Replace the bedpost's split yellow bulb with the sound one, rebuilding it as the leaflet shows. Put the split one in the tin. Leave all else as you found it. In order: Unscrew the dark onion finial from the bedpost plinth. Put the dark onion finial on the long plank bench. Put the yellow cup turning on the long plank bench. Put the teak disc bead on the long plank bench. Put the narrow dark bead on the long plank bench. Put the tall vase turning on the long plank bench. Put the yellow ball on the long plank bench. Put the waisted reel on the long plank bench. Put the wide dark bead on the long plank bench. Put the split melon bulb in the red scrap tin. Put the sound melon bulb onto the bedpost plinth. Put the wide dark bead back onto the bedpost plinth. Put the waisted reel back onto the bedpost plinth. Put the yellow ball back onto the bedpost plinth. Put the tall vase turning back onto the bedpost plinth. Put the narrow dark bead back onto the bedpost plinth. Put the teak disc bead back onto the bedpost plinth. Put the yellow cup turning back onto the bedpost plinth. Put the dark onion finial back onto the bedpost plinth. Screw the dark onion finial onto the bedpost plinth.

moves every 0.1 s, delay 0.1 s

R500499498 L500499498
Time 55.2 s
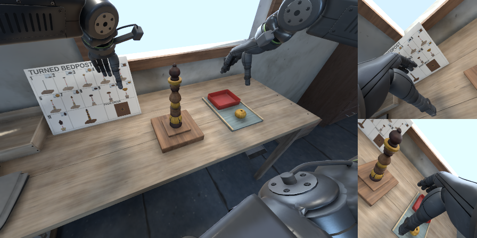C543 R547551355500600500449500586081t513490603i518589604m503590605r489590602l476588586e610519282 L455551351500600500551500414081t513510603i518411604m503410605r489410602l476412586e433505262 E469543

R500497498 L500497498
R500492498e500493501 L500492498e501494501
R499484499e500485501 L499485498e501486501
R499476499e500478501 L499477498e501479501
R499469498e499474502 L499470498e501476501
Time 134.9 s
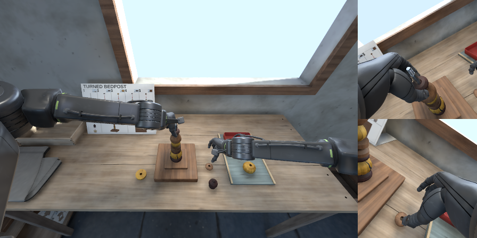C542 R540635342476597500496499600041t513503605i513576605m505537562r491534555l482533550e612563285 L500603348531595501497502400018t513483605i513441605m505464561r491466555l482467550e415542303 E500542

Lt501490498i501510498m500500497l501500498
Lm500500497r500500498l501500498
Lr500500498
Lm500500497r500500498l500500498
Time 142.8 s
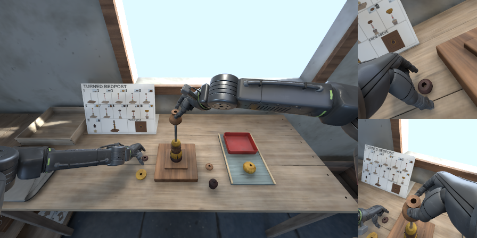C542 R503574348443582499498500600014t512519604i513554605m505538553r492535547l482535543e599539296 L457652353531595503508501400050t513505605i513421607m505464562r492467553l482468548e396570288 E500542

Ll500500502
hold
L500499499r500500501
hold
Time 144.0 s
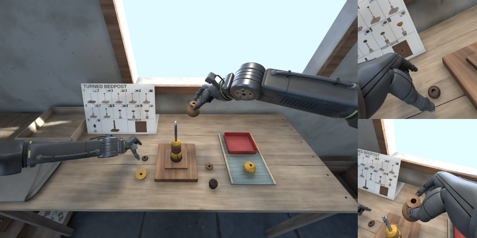C542 R522578356443582503506500600014t513519604i513554605m505538553r492536547l482535543e610544287 L455639353531595503508501400051t513505604i513420606m505463563r492466555l482468550e391561285 E500542

R546555516500507500500e515526487 L518461496500502495500
R538561513e510526491 L523467495501504491500
R530566510e506527496 L527470494501505488500
R522569507e501528499 L531470493501505486500e501492502
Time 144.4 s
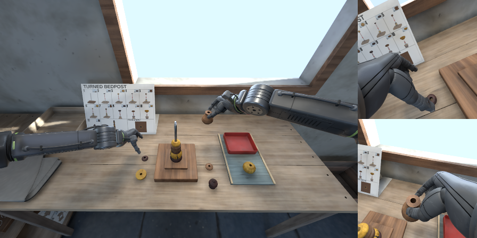C542 R537596361443582507512500599014t514519604i513554605m505538553r492536547l482535543e614553283 L461626352537593503505501400051t513505604i513420606m505463563r492466555l482468550e390556284 E500542

R515571504 L533470493501505486500
R508573501t500517496 L534473493501506485500
R504574500 L535478494502506486500
R501574499501501500500 L538483494501504489500
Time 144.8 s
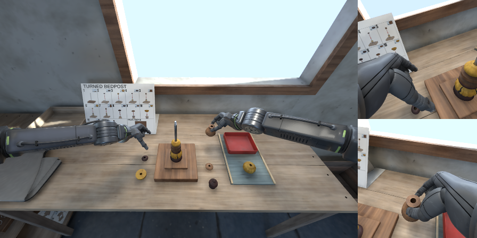C542 R542623363443582507513500599014t513519604i513554605m505538553r492536547l482535543e613564284 L474616349553585501499502400051t513505604i513420606m505463563r492466555l482468550e391555285 E500542

R499571498e484543505 L543487494
R500564498 L546494495
R500553498 L544499496
R500538499 L535502497
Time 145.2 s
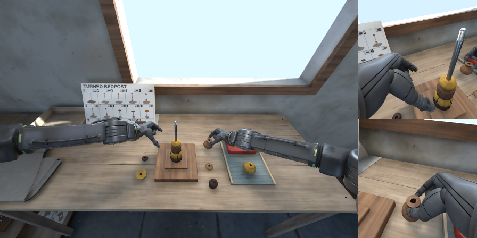C542 R542643363443582508513500599014t513519604i513554605m505538553r492536547l482535543e608577285 L486613348557582500497502400051t513505604i513420606m505463563r492466555l482468550e397558292 E500542

R499523499 L524502498e518506515
R499511499 Le511501509
hold
L501500499
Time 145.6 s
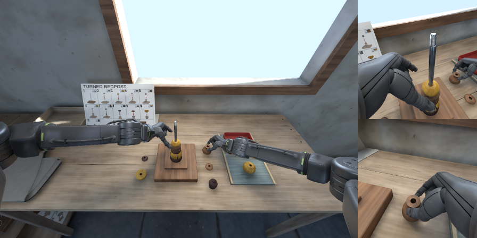C542 R542651363443582508513500599014t513519604i513554605m505538553r492536547l482535543e606581285 L494614347557582500497502400051t513505604i513420606m505463563r492466555l482468550e401559295 E500542

L500500499
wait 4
R499499499 L499500499
hold
R499499499 L499500499
hold
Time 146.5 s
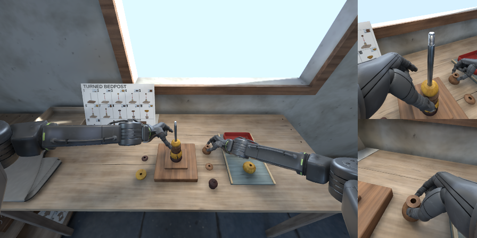C542 R542651363443582508513500599014t513519604i513554605m505538553r492536547l482535543e606582285 L494614348558582500497502400051t513505604i513420606m505463563r492466555l482468550e401559295 E500542

hold
Rt501511498i502489497 L508508498t500496500i500498499
R499498499t500503500i500497500 L515516498t500490500i500504499
Rt500499500i500501500 L516520499t500488500i500506499
R500499499t500499500i500501500 L511518499t500489500
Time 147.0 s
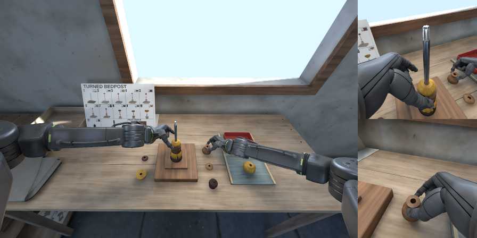C542 R542651363443582508513500599016t512518605i513556606m505538553r492536547l482535543e606581285 L498618348558582500497502400040t513496605i513425606m505463563r492466555l482468550e404562297 E500542

Rt500498500i500502500 L505511498t500489500i500507499
Rt500498500i500502500 Lt500490500i500510500
Rt500494500i500508500m500499502r500500501l500500501 L500501498t500491500i500511500
Rt500490500i500513500m500500505r500498505l500499503 Lt500492500i500512500
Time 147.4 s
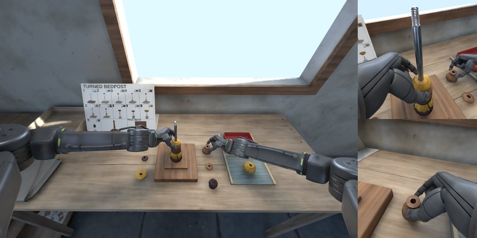C542 R542651363443582508513500599023t512513605i513561606m505537554r492536547l482535544e606581285 L499621347558582500497502400023t513485605i513435606m505463563r492466555l482468550e405565298 E500542

Rt500486500i500517500m500500505r500499504 Lt500502500i500505500
Rt500484500i500518500m500500505r500498504l501499504 Lt501496499i501506499m500500499
Rt500484499i500517499m500499504r500499504l500500503 Lt501488497i501511497m500500497r499500497l501499498
Rt500490499m500499504r500499504 Lt501482496i501513496
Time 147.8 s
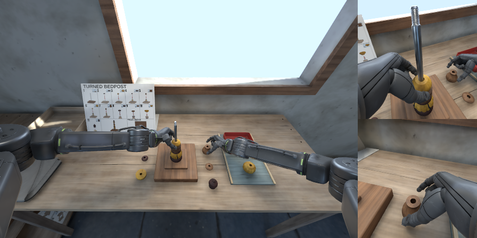C542 R542651363443582508513500599050t512496605i513582606m505537560r492534552l482534548e606581285 L499621347558582500497502400022t513485605i513438605m505463561r492466555l482467549e405565297 E500542

Rr500500503 Lt501484497i501513497m500500497
Rl501499502 L500498499t501482496i502516496m500500497r500500498l500500498
L500490499t501483496r500500498
L500479498m500500497r500500498l500500498
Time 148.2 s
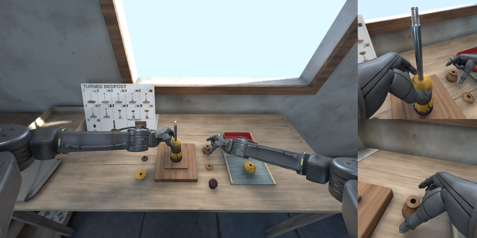C542 R542651363443582508513500599057t512492604i513587605m505536562r492533555l482533550e606581285 L499620347558582500497502400021t513484604i513438605m506463557r491466551l482467546e405564298 E500542

L500462498r500500498l500500498e497472501
L500446498
L500435498m500500498r500499498l500499498
L500429498
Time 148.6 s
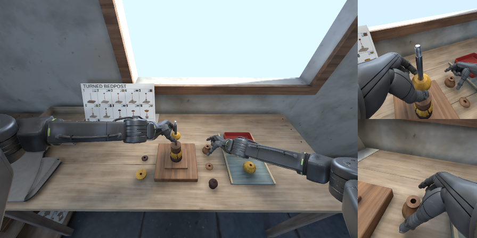C542 R542651363443582508513500599057t512492604i513587605m505536562r492534555l482533550e606581285 L499605347558582500497502400020t513483604i513438605m506463555r492466549l482467544e404554297 E500542

L500428498e498455494
R500498499 L497430500500500500500i502517496m500499498r500499499l500499499
R501496499 L486444507500498500500
R504492498 L473462516500495500500
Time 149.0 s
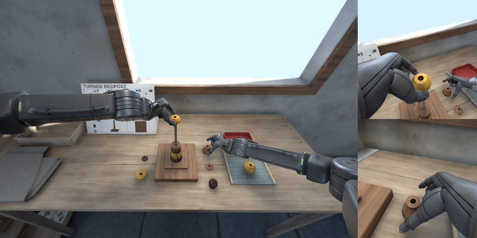C542 R542651363443582508513500599057t512492604i513587605m505536562r492534555l482533550e606581285 L497581349558582501499502400021t513484604i513438605m506462553r492465548l481465543e402541295 E500542

R509486498 L460486525500492500500
R512478497 L451505531500490500500e483505486
R511470497 L447520533500489500500
R507463497 L447528533500489500500
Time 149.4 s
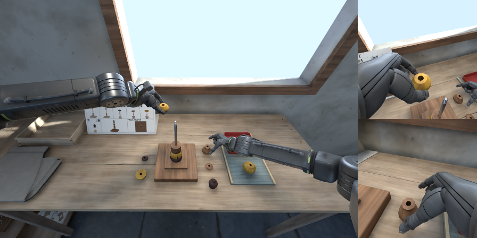C542 R545645363443582508514499599057t512492604i513587605m505536562r492534555l482533550e610576283 L484582358557582506508502400021t513484604i513438605m506462553r492464548l481465543e397541290 E500542

R499460494e509473500 L450535531501489500500
R490460491 L453541529501488501500
R481464487499497500500 L458547526501489501500
R474468485499494500500 L463553522500490501500e500525503
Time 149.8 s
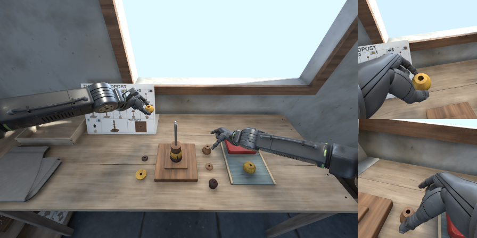C542 R542631360443582507512500599057t512492604i513587605m505536562r492534555l482533550e613569283 L466596370556582514522502402021t513483604i513438605m506462553r492464548l481465543e394548288 E500542

R469471482500493500500 L470559518e503526505
R466474481500493500500 L477564514e506527507
R465476480500493500500 L485567509
R465477481500492500500 L491568505t500483496r500499499
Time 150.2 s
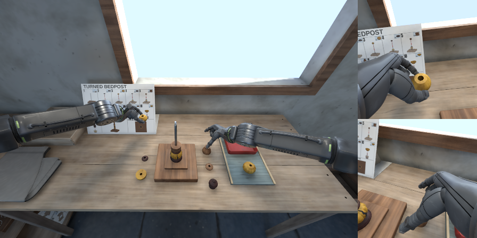C542 R533623355443582503506500600057t512492604i513587605m505536562r492534555l482533550e613565284 L460614374555582516525502403021t513483604i513438605m506462553r492464548l481465543e395556289 E500542

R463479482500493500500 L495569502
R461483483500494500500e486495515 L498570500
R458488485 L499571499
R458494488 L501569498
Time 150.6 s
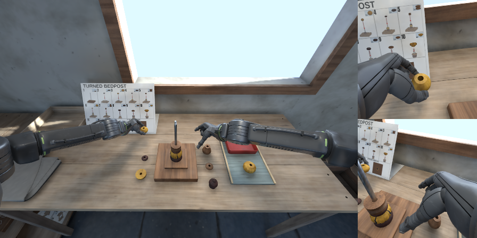C542 R518617349443582499498500600057t512492604i513587605m505536562r492534555l482533550e609564289 L458641376555582516525502403021t512483604i513438605m506462553r492464547l481465543e399571291 E500542

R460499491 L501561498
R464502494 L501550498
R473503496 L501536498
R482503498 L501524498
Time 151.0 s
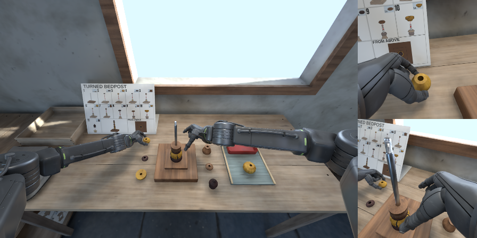C542 R507618348443582499498500600057t512492604i513587605m505536562r492534555l482533550e602567294 L458657375555582516525502403000t513470601i514452602m506462552r492464547l481465543e405583291 E500542

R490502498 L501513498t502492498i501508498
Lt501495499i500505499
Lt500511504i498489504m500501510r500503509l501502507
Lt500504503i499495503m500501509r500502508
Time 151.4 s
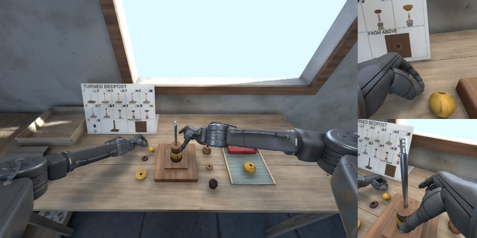C542 R505618348443582499498500600057t512492604i513587605m505536562r492534555l482533550e600569295 L458659375555582516526502403001t513471603i514451603m506463557r492466551l482467546e406586290 E500542

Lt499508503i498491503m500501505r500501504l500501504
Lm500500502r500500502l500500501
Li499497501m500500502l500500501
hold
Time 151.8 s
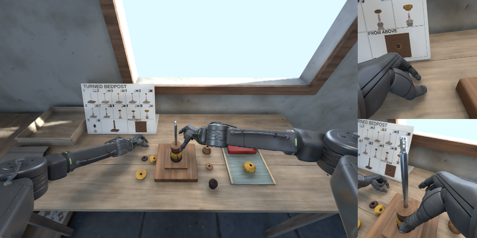C542 R505618348443582499498500600057t512492604i513587605m505536562r492534555l482533550e600569295 L458659375555582516526502403008t513475604i513446605m506464561r492466555l482467549e406586290 E500542

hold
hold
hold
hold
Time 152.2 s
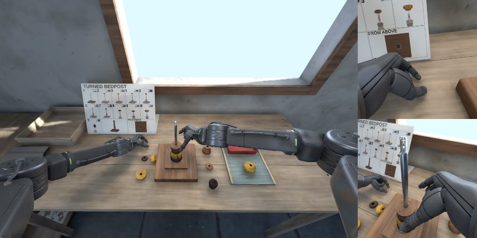C542 R505618348443582499498500600057t512492604i513587605m505536562r492534555l482533550e600569295 L458659375555582516526502403009t513476604i512445606m506463562r492466555l482467550e406586290 E500542

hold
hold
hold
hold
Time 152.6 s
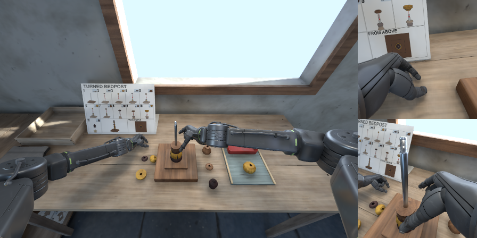C542 R505618348443582499498500600057t512492604i513587605m505536562r492534555l482533550e600569295 L458659375555582516526502403009t513476604i512445606m506463562r492466555l482467550e406586290 E500542

hold
hold
R493508499t500505501i500497501 Lt500503500i500497500
R486517499t500510501i500491501 Lt500509500i500492500
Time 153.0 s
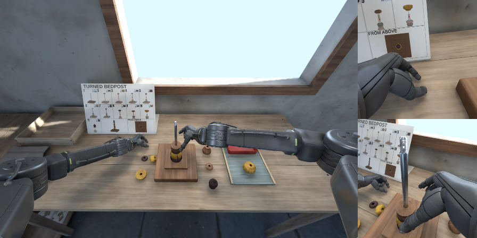C542 R504620348443582499498500600053t512495605i513585605m505536562r492534555l482533550e599569296 L458659375555582516526502403011t512477604i513444606m506463562r492466555l482467550e406586290 E500542

R485521499t500512500i500488500 Lt500514500i500487500
R490518499t500510500i500490500 Lt500517500i500484500
R495511499t500509499i500491499 Lt500518500i500483500
Rt500511500i500489500 Lt500518500i500482500
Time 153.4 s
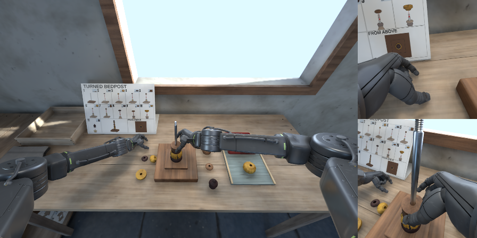C542 R501625348443582499498500600035t512507605i513572605m505536562r492534555l482533550e596574297 L458659375555582516526502403037t512494605i512427606m506463562r492466555l482467550e406586290 E500542

Rt500511500i500489500 L501498498t500514499i500486499
Rt500499500i500494500
Rt500503500i500497500m500500499r500500499l500500499 L500499499
R500500499t501509499i501492499m500500497r500500498l500500498
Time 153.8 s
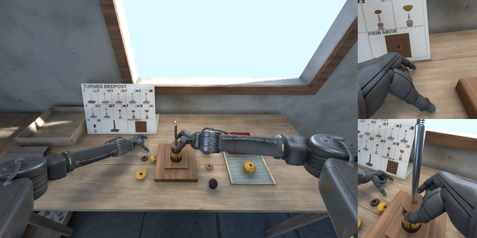C542 R501626348443582499498500600029t513509605i513565606m505536562r492533555l482533550e595574297 L458659375555582516526502403057t512508604i512413604m506463562r492466555l482467550e406586290 E500542

Rt501514498i501490498r500500497
Rm500500497l501500498
Rt500516498i501486498m500500497r500500498l501500498
Rr500500498
Rm500500497r500500498l500500498 L501499499
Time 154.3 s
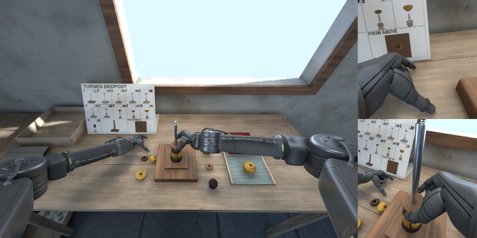C542 R501626348443582499498500600026t512512605i512565605m505536557r492533551l483533547e595574297 L458659375555582516526502403057t512508604i512413604m506463562r492466555l482467550e406586290 E500542

Rr500500498l500500498
hold
Ri502486497m500500498r500500498l500500498
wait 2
Rm500501499r499501499l500501499
hold
R500496499
R500493498
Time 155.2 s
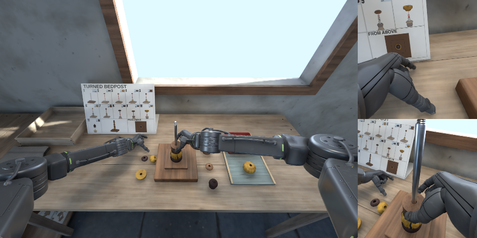C542 R501626348443582499498500600027t512511605i513564605m505537553r492534548l482534543e595574297 L458659375555582516526502403057t512508604i512413604m506463562r492466555l482467550e406586290 E500542

R500485498r500501499l500501500
R501477498
R501465499e503476504
R501453499
